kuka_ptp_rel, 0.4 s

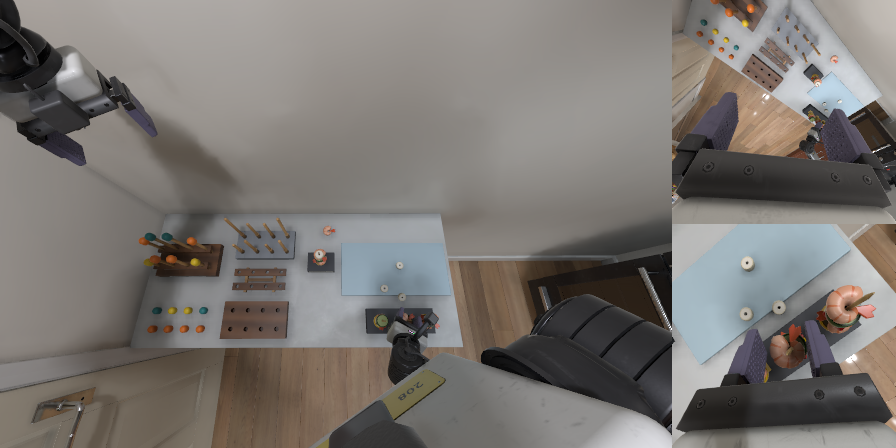R joints -43 17 -37 119 -55 -86 -73, 99 -216 139, 35 -57 -74, -85 -53 0, 45. L joints 107 26 -92 79 -76 98 -127, 593 134 637, 0 0 -100, 0 -100 0, 94. Torso joints 742. Base. Head -30 69. Camera 208 -28 925, 31 -18 -93, -50 -86 0

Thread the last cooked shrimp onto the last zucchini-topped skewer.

R: PTP_REL {A1 -0.53, A2 0.63, A3 -1.58, A4 10.79, A5 -1.02, A6 -4.99, A7 -9.44}
R: GRIP(48.2)
L: PTP_REL {A1 0.02, A2 -0.01, A3 0.00, A4 -0.05, A5 -0.01, A6 0.02, A7 -0.04}
